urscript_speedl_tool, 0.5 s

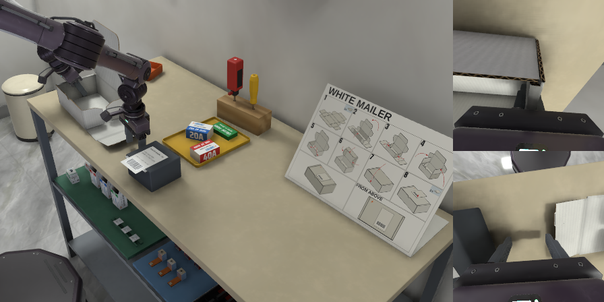R -280 858 1242, -7 99 9, -60 -11 79, 70. L -538 863 1605, 33 91 26, -61 0 79, 9. Base. Camera 886, 1 58 82, 100 -1 0

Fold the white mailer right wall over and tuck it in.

speedl(in_tool([0.001, 0.031, 0.025, 0.05, 0.00, 0.00]), a=5) # right
rq_move(92) # right
speedl(in_tool([0.000, 0.001, 0.000, 0.00, 0.00, 0.00]), a=5) # left
rq_move(240) # left
set_base([0.000, 0.000, 0.000])
